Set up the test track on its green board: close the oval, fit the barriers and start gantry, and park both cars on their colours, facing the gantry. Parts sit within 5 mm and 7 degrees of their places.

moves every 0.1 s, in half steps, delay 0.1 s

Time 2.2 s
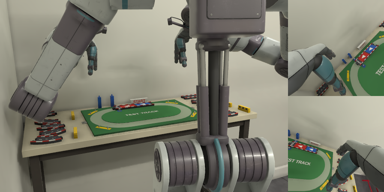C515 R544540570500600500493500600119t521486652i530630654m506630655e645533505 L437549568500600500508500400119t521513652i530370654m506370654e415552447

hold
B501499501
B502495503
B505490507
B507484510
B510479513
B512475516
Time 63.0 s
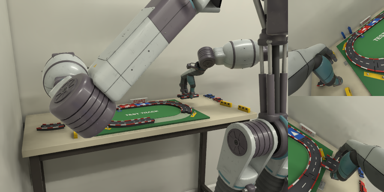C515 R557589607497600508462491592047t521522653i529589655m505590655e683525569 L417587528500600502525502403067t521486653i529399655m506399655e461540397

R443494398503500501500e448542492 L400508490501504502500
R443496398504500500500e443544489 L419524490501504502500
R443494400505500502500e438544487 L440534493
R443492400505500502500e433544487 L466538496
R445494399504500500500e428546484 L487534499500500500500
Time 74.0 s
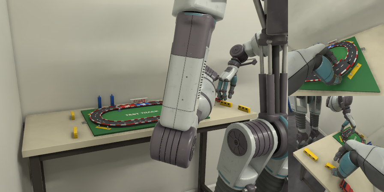C515 R613592605500600500420500441031t521532653i530583654m506584655e714488568 L545597556497598521564518425048t521479654i529411655m506411655e519578422

L497502503495502493500
L497504503497502493500
L499504503497502493500
L497502497501498497500
L495502493501494502500
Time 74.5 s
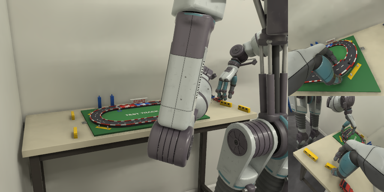C515 R613592605500600500420500441031t521532653i530583654m506584655e714487568 L544598557503598518564512424048t522480654i529412655m506411654e518578422

L500506494499494509500e507502502
L504508499496498512500
L505506502495502510500
L505504502497504503500
L505504502497504499500
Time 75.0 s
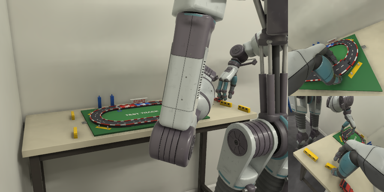C515 R613592605500600500420500441031t521532653i530583654m506584655e714488568 L544598556495599516564516425048t521480654i529412655m506411654e519579424

L503502503497506499500
L501502504493504498500
L501502504490504497500
L501504504490502495500
L499506503490500495500
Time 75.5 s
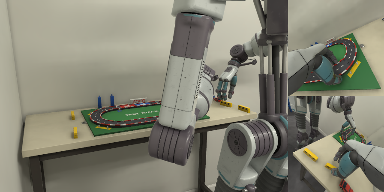C515 R613592605500600500420500441031t521532653i530583654m506584655e714488568 L545599556497599511562511422048t522479654i529412655m506411654e519579427

L497508503490496497500
L497510503491496499500
L496510501
hold
hold
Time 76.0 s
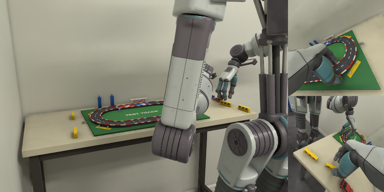C515 R613592605500600500420500441031t521532653i530583654m506584655e714488568 L545599557498600505564505423048t522480654i529412654m506411654e521580430

hold
Lt501486498i500506499m499503499
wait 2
L497492499
L497480499
L499474498504500499500
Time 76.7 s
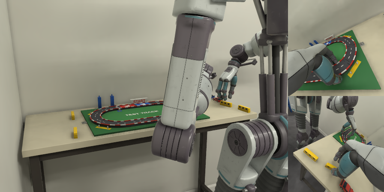C515 R613592605500600500420500441031t521532653i530583654m506584655e714488568 L544598556499600505564505423048t522479653i529411655m505410654e521580431

L501478497510500498500e491498488
L502488495516498498500e489494470
L504496492518498497500
L504498492520498497500
L505504490520500497500
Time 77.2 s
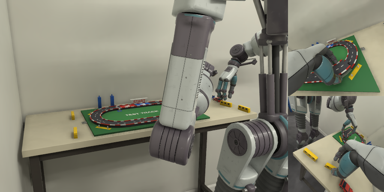C515 R613592605500600501420500441031t521532653i530583654m506584655e714487568 L545595556501598518565513425048t522479653i529411655m505410654e519579424

L504504492519500499500
L502502495516500498500
L501500497
hold
hold
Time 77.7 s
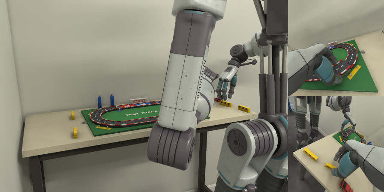C515 R613592605500600500420500441031t521532653i530583654m506584655e714487568 L546595555502596528565520427048t522479653i529411655m505410654e518577417

hold
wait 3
L497506499504500499500
L497512499505498496500
L497514499
L500510500503500497500
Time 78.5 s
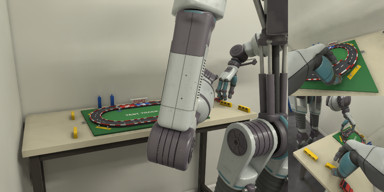C515 R613592605500600500420500441031t521532653i530583654m506584655e714488568 L545597555503595530566520428048t522479653i529411655m505410654e518577415

L496506501502504499500
L492504501
L491500505499506498500
L493502505497506497500e476496509
L494502507496504495500e478498510
